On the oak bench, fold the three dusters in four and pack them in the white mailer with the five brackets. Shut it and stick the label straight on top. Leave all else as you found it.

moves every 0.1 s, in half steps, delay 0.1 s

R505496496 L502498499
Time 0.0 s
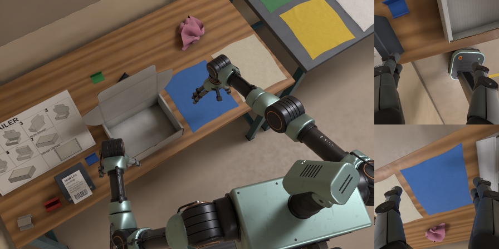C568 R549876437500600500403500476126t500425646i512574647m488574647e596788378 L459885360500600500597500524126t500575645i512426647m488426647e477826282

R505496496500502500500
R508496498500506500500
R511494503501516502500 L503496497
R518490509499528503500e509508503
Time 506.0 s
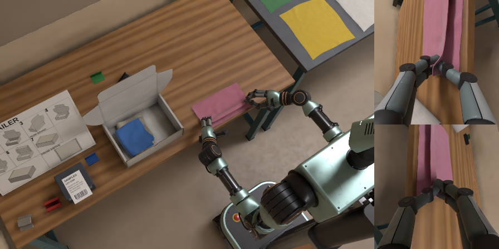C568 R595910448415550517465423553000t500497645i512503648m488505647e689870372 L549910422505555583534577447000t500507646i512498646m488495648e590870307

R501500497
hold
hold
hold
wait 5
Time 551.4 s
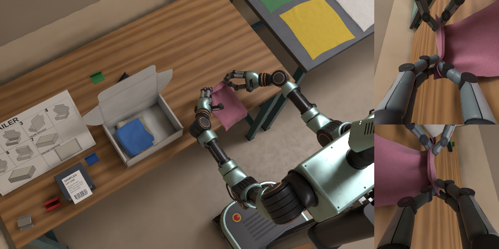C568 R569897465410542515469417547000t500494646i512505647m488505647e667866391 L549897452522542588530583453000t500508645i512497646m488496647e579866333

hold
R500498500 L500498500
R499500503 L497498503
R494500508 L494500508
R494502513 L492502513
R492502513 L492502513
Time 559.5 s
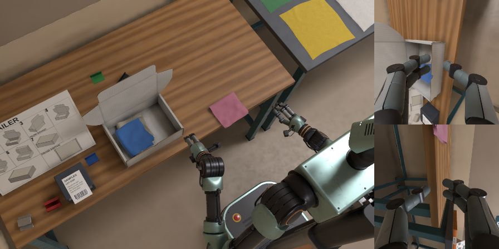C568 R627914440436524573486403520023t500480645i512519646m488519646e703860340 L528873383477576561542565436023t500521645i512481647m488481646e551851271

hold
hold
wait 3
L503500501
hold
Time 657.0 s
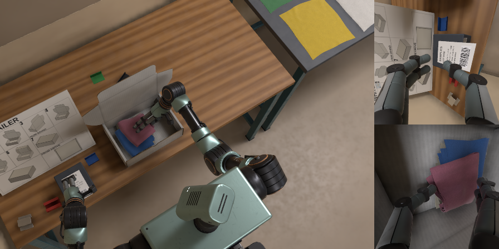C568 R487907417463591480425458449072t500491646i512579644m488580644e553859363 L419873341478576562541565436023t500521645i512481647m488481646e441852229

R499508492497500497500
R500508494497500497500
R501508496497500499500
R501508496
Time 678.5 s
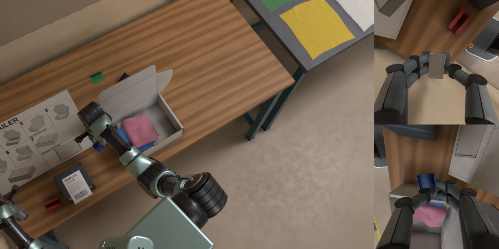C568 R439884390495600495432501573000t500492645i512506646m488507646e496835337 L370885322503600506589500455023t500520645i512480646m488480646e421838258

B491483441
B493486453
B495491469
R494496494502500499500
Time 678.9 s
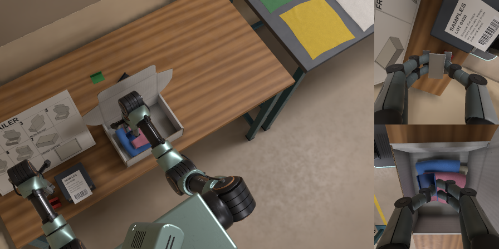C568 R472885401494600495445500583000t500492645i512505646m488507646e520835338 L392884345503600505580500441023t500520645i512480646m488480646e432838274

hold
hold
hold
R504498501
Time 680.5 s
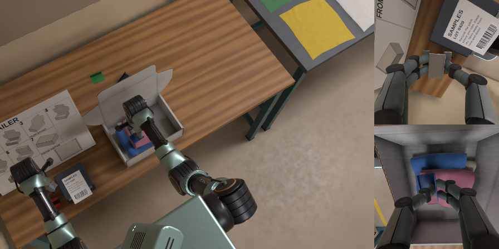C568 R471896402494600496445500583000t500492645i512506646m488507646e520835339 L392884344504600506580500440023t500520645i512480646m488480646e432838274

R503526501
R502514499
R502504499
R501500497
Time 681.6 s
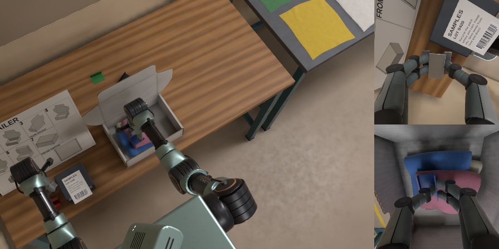C568 R471902402494600496445500583000t500492645i512506646m488507646e520835340 L392884344504600505580500440023t500520645i512480646m488480646e432838274

R501508497
R501508497
R502508499
R502508499
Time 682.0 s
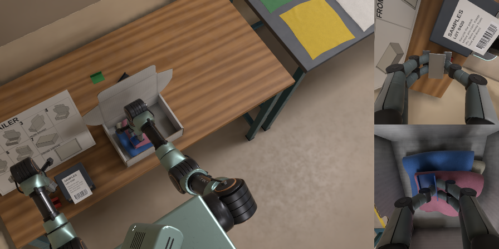C568 R471904402494600496445500583000t500492645i512506646m488507646e520834340 L392884344504600505580500440023t500520645i512480646m488480646e432838274

R501506497
R501504497
R501502497
hold
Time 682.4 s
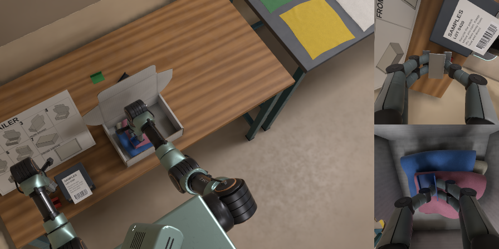C568 R471906402494600496445500583000t500492645i512505646m488507646e520834340 L392884344504600505580500440023t500520645i512480646m488480646e432838274

hold
hold
R501502497t500508497i500494498m500494498
Rt500501500i500499500m500499500
R502502499t500499500i500501500m500501500
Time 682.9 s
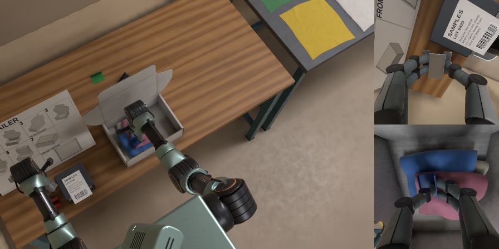C568 R471907402494600496445500583000t500492645i512506647m488508646e520834340 L392884344504600505580500440023t500520645i512480646m488480646e432838274

Rt500497500i500502500m500503500
Rt500497499i500504499m500504499
R501498497t500493500i500509500m500507500
Rt500493500i500509500
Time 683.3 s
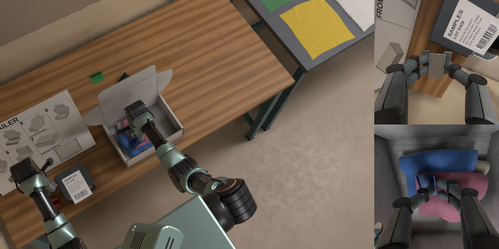C568 R471907403494600496445500583007t500488645i512510646m488512646e520834341 L392884344504600505580500440023t500520645i512480646m488480646e432838274

Rm500505501
R501492497
R501484497
R501474497
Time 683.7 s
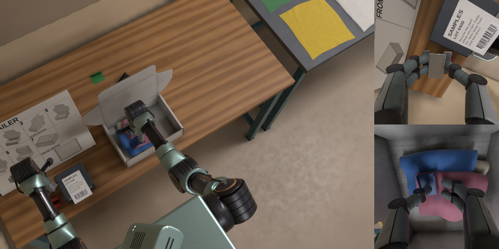C568 R471906403494600496445500583017t500482645i512517647m488516647e520834340 L392884344504600505580500440023t500520645i512480646m488480646e432838274

R501462497
R501452497
R501446497
R501446496
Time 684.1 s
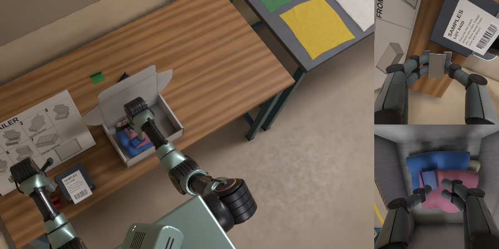C568 R471897402494600496445500583018t500482645i512517647m488516647e521835339 L392884344504600505580500440023t500520645i512480646m488480646e432838274

R501448496
R500450494
R500458494
R500470494
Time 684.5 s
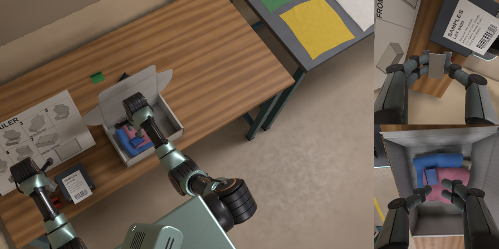C568 R471888402494600496445500583018t500482645i512517647m488516647e520835338 L392884344504600505580500440023t500520645i512480646m488480646e432838274

R501480496
hold
R501496497
hold
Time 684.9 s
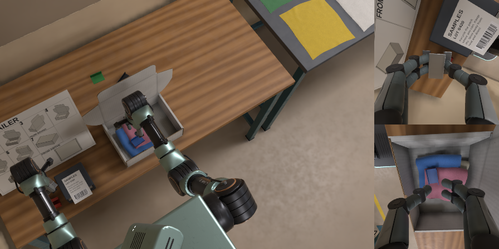C568 R471885401494600496445500583018t500482645i512517647m488516647e520835338 L392884344504600505580500440023t500520645i512480646m488480646e432838275

hold
B500497498
B501488491
B502475481
R509500503500500500500 B503463472
B503451463
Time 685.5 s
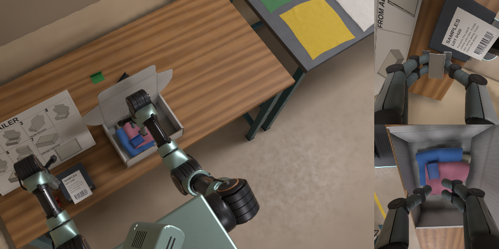C568 R477884404495600497447500585018t500482645i512517647m488516647e526835341 L396885349505600506579500438023t500520645i512480646m488480646e436838279

B503443457
B503436453
B504434451
B503436451
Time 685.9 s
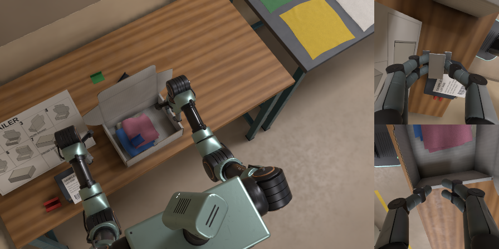C568 R521885423494600497459500591018t500482645i512517647m488516647e563835354 L433885380505600505570500428023t500520645i512480646m488480646e465838307

B503439452
B503444457
B503454465
B502464472
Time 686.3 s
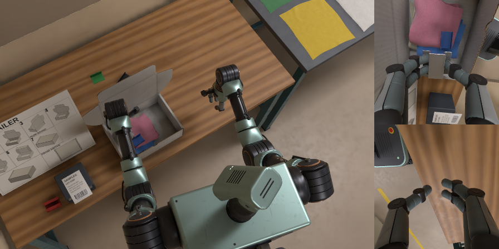C568 R563885434493600498472500596018t500482645i512517647m488516647e594835360 L471884403505600504559500420023t500520645i512480646m488480646e491838326

B501477482
R490494495 B501489492
hold
hold
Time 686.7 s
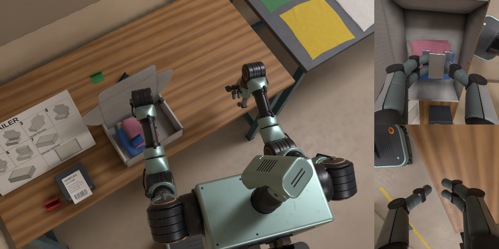C568 R578885437493600498476500597018t500482645i512517647m488516647e602835361 L485884410505600504556500417023t500520645i512480646m488480646e498838330

hold
hold
hold
hold
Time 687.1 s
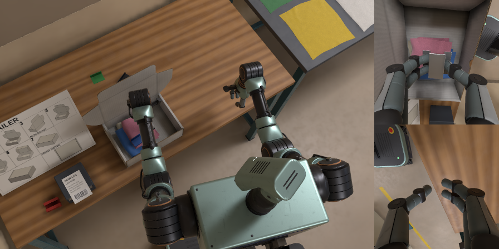C568 R577885437494600498476500597018t500482645i512517647m488516647e602835361 L483885410506600504556500417023t500520645i512480646m488480646e498838330

hold
hold
L499504498
L499512498
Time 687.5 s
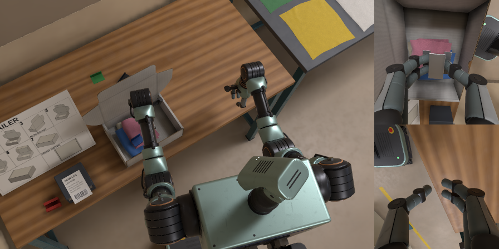C568 R577885437494600498476500597018t500482645i512517647m488516647e602835361 L483885410505600504556500417023t500520645i512480646m488480646e498838330

L501524497
L499534496
L497544497
L497552497
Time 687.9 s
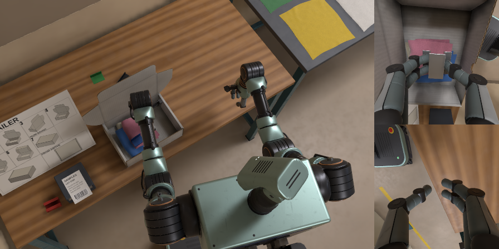C568 R577885437494600498476500597018t500482645i512517647m488516647e602835361 L483889410505600504556500417023t500520645i512480646m488480646e498838330

L497550499
L497542499
L499528498
L501516497
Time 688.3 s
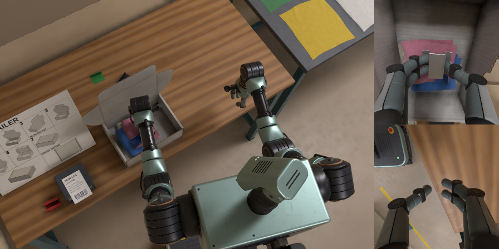C568 R577885437494600498476500597018t500482645i512517647m488516647e602835361 L483900410506600504556500417023t500520645i512480646m488480646e497838330

L501506497
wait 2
L499496498
hold
L499498498
L501500497
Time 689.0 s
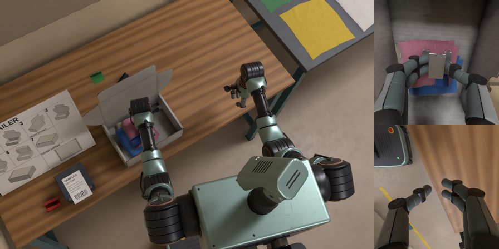C568 R577885437494600498476500597018t500482645i512517647m488516647e602835361 L482903410505600504556500417023t500520645i512480646m488480646e497838330

L501504497
L499506498
L500508500499502498500
L500508500
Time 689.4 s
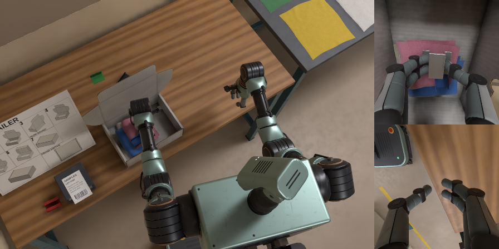C568 R577885437494600498476500597018t500482645i512517647m488516647e602835361 L482904410506600504556500417023t500520645i512480646m488480646e497838330

L499510498
L499510498
L501508497
L501508497
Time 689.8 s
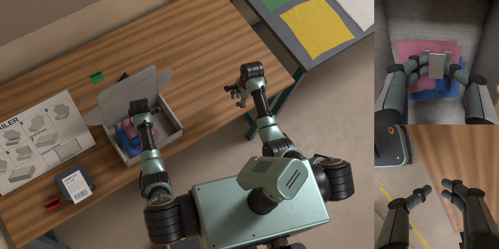C568 R577885437494600498476500597018t500482645i512517647m488516647e602835361 L482906410506600504555499417023t500520645i512480646m488480646e496838330

L501506497
L500504500
hold
hold
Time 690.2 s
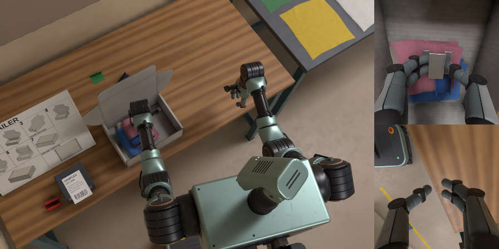C568 R577885437494600498476500597018t500482645i512517647m488516647e602835361 L482908410506600504555500417023t500520645i512480646m488480646e496837331

Lt500486495m500510497
Lt500493498i500506498m500505499
Lt500501500i500499500m500499500
Lt500502500i500498500m500498500
Lt500502500i500497500m500497500
Lt500503500i500496500m500496500
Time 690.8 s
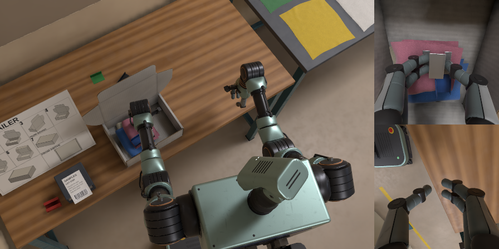C568 R577885437494600498476500597018t500482645i512517647m488516647e602835361 L482908410506600504555500417027t500523645i512479647m488479646e496837331

Lt500509500i500491500m500490500
Lt500510500i500490500m500486500
Lt500508500m500486500
Lm500489500
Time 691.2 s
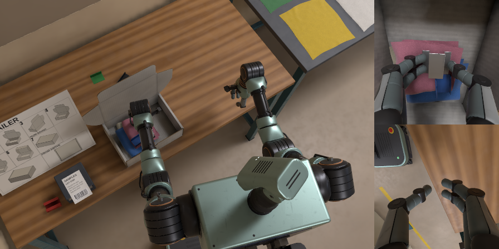C568 R577885437494600498476500597018t500482645i512517647m488516647e602835361 L482908410506600504555500417042t500530646i512471647m488471646e496837331

Lt500502500m500498501
Lm500501501
Lm500502501
Lm500502500
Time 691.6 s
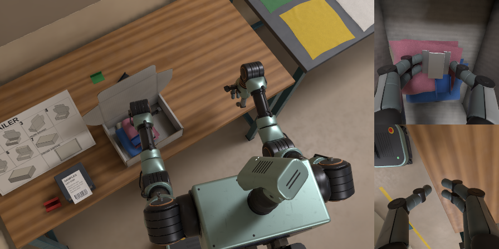C568 R577885437494600498476500597018t500482645i512517647m488516647e602835361 L482908410506600504555500417051t500534646i512467647m488465647e496837331

hold
L501494497
L501486497m500501500
L501474497
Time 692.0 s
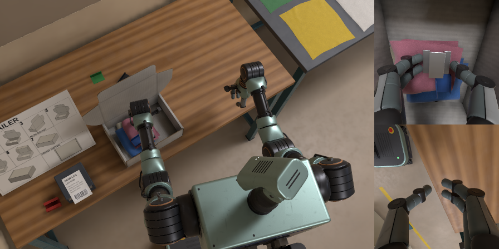C568 R577885437494600498476500597018t500482645i512517647m488516647e602835361 L482907410506600503555499417050t500534646i512467647m488466647e496838331

L499460498
L501448497500506500500
L501442497500516500500
L503442497500526500500
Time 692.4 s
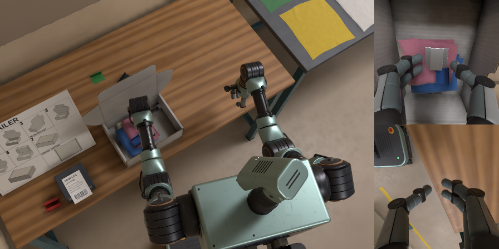C568 R577885437494600498476500597018t500482645i512517647m488516647e602835361 L482899410506600504553500415050t500534646i512467647m488467647e496838330

L504444499500532500500
L506448498500532500500
L506456498500528500500
L505468496500522500500
